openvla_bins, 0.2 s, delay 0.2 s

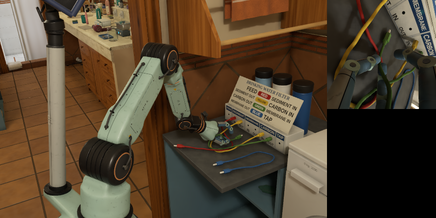R 283 132 1459, 80 37 48, 55 -11 -83, 21, tips 0 -11 148, 30 17 146, -8 7 147. Base. Camera 1487, -7 -91 -41

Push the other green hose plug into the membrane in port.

128 128 128 128 128 128 31 128 128 128 128 128 128 128 128 128 128 128 128
